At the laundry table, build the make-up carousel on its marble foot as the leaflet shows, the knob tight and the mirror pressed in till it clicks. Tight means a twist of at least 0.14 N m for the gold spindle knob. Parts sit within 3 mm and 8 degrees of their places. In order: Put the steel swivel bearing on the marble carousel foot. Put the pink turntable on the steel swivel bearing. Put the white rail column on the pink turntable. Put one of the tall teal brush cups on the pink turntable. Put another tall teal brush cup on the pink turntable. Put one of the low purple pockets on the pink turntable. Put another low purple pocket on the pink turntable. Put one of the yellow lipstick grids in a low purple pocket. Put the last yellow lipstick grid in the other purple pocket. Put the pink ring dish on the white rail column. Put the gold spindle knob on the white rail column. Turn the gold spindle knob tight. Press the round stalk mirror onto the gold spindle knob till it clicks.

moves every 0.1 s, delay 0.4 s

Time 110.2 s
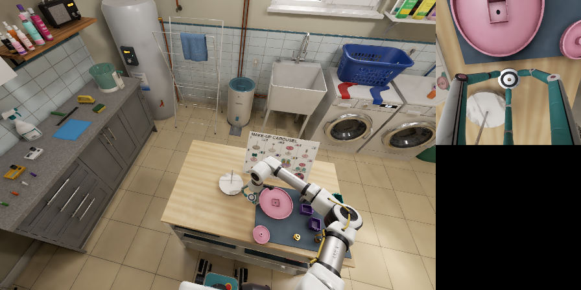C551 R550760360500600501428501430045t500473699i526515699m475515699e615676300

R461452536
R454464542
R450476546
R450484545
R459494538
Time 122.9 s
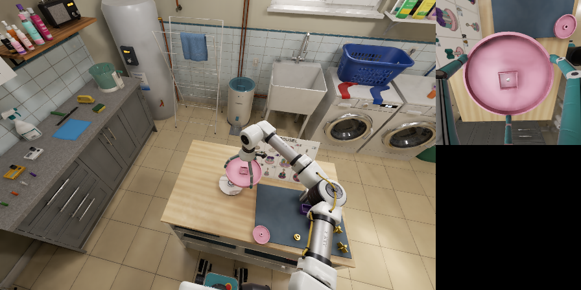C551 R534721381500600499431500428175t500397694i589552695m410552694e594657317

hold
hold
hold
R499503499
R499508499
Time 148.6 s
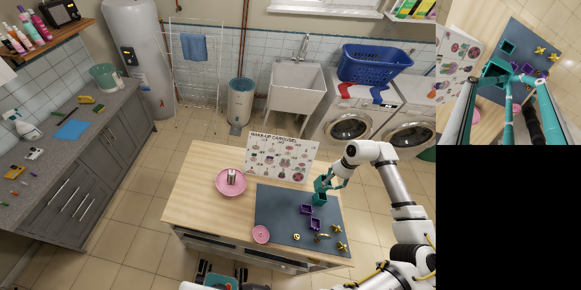C551 R628709352501600499483499402000t500495698i503504699m497504698e639653266

R424499508500499501500
R425500508
R425499508500499501500
R424499507499499500500
R424499507
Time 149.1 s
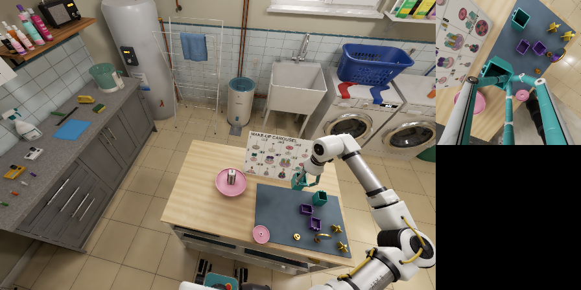C551 R601709354501600498484499401000t500495698i503504699m497504698e635652274

R424500507499499500500
R424500507500499501500e466497538
R425500507
R425500508500499501500
R425502508500499500500
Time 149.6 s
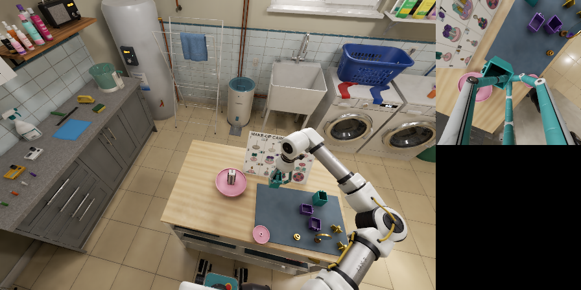C551 R571709358501600497485498401000t500495698i503504699m497504698e626652290

R425505507
R427510507500499500500
R431515506
R446519505
R462521503
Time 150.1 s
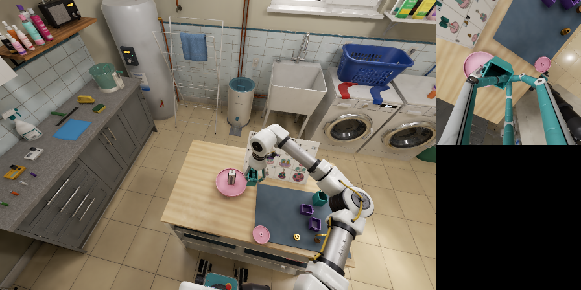C551 R542710361501600497486497401000t500495698i503504699m497504698e610651306

R480516501
hold
hold
hold
hold
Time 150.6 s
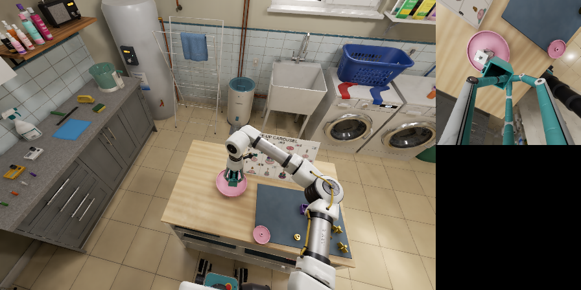C551 R520717364501600496487497401000t500495698i503504699m497504698e594654317

hold
R499504504500500499500
R500510508499501499500
R500513510
R500512509
R499510505
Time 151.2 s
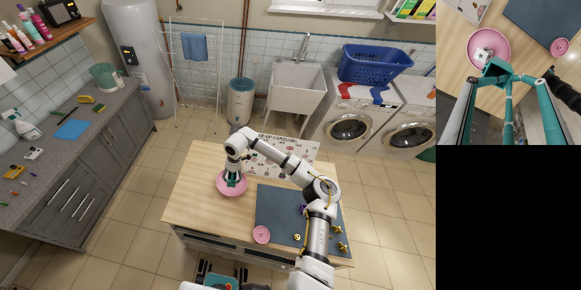C551 R519719364501600497487497401000t500495698i503504699m497504698e592655318

R499511502
R499512500
R499512500
R499508499
hold
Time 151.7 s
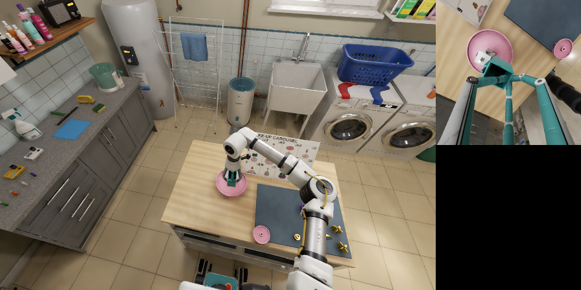C551 R519724367502600495486496401000t500495698i503504699m497504698e590657319

hold
hold
hold
hold
hold
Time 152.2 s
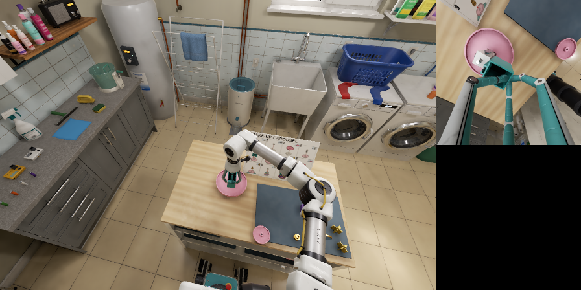C551 R519728367501600496486496401000t500495697i503504699m497504698e590659319

R499499499
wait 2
R499509499
R499520498
R499530498
R499534498
R498535499
R499534499
R499529499
R499522499
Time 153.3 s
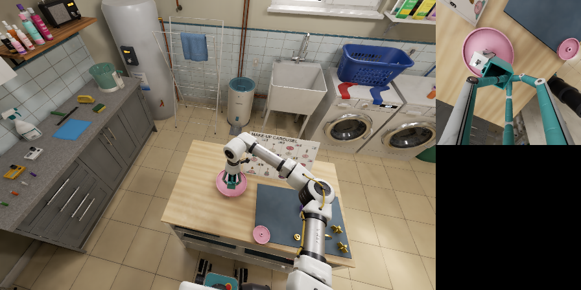C551 R520733367502600496486496401000t500495697i503504699m497504698e590662318

R499516499
R498512499
R498508499
hold
hold
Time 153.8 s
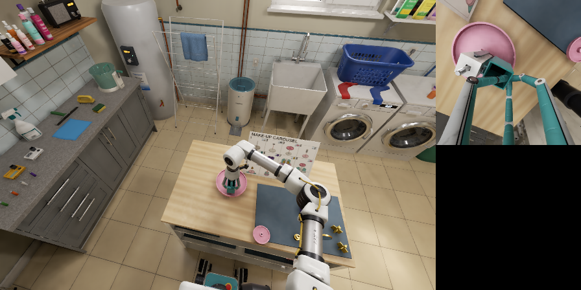C551 R520746367502600495486496401000t500495697i503504699m497504698e590669318

Ri453471465
hold
hold
Rt500520491i474484486m525484486
R499499499t500499500i500500501m500500501
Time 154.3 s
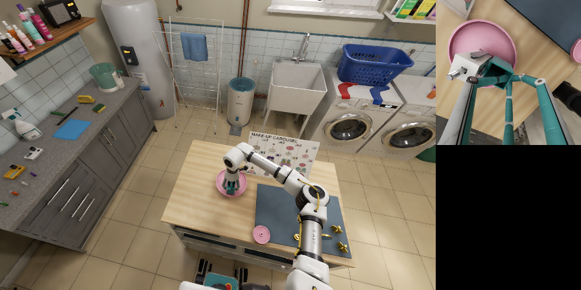C551 R519749367501600496486496401000t500495697i503504699m496505698e590670318

Ri501500500m499500500
Rt500499500i501500500m499500500
Rt500499500i501500499m499500499
Rt500498499i502501499m499501499
Rt500492500i507503499m494503500
Rt500490501i507503500m493502501
Rt500493502i506502501
R499493499t500499502i503500501m497500501
R499483498m498500500
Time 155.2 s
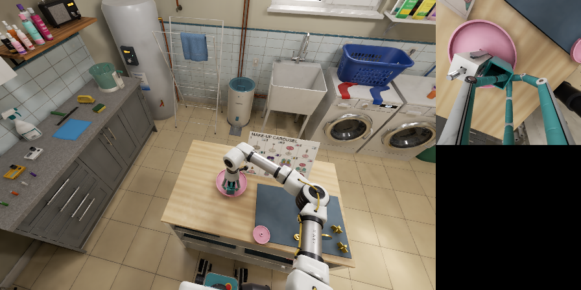C551 R519749367501600496486496401004t500491698i506506699m494506698e590670318

R502474498
R507471496
R522475495
R540480494500501500500
R556487492t500498500i502501500m498501501
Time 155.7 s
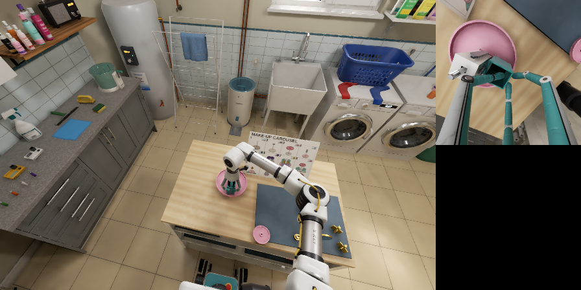C551 R519747367501600496486496401019t500483700i514508700m487508699e590668318

R565491490500501500500
R569495489m498501500
R570498489501501500500
R570500489
R570502490
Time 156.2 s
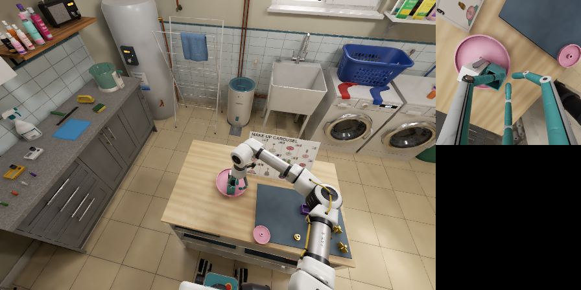C551 R530739365501600496485496401020t500483700i514508700m486508699e600665313

R570502490
R569502490500501499500e536496459
R569502489
R569502489501501500500
R570502489
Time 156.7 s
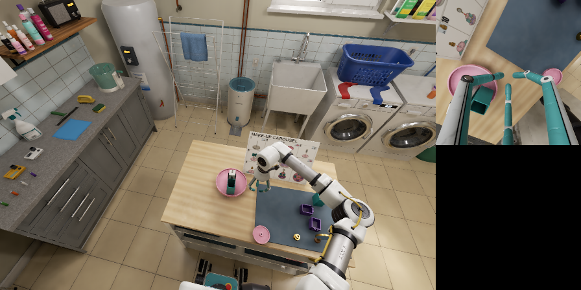C551 R558738362501600497484497401024t500482700i516509700m484509699e618664299

R571502489501501500500
R570502490
R570502490
R569502490
R570502490501501500500
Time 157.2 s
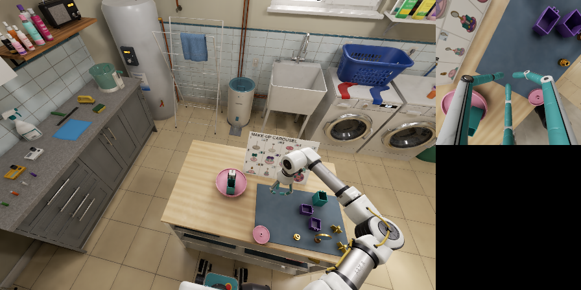C551 R586740358500600498483498401024t500482700i516509700m484509699e631664283

R570502489
R570503489
R569504489501501499500
R567506490e505500486
R559508491501501499500e504499489
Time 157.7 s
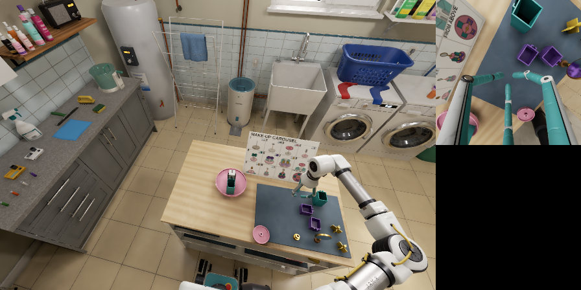C551 R614742355500600498483498402024t500482700i516509700m484509699e638664270

R546510493
R529509495
R514505497
hold
hold
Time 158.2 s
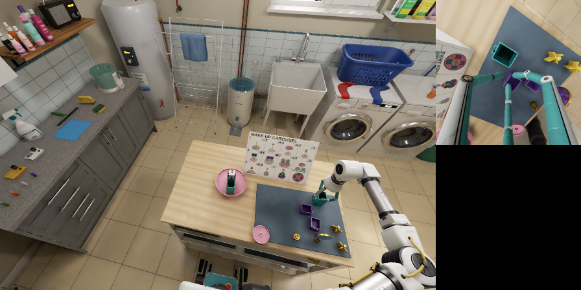C551 R642744351500600499481499402024t500482700i516509700m484509699e640664262

hold
hold
R498509500
R498518501
R498524501
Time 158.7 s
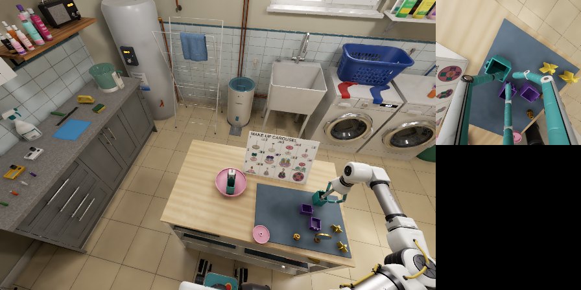C551 R650746350500600500481500402024t500482700i516509700m484509699e641663261

R498522500t500504500i497498500m502499500
R498515499t500506500i495497500m504498500
Rt500506500
Rt500506500i495497500m504498500
Rt500506500i495497500m504498500
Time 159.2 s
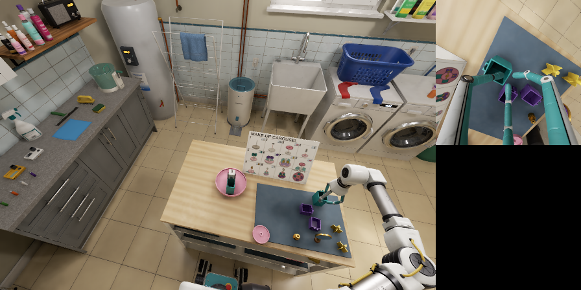C551 R649752350500600500481500402023t500482700i515509700m484509699e640665262

Rt500506500i495497500m504498500
Rt500503499i495497499m504497500
Rt500501499i499499499m504497500
Rm505497500
Rm505497500
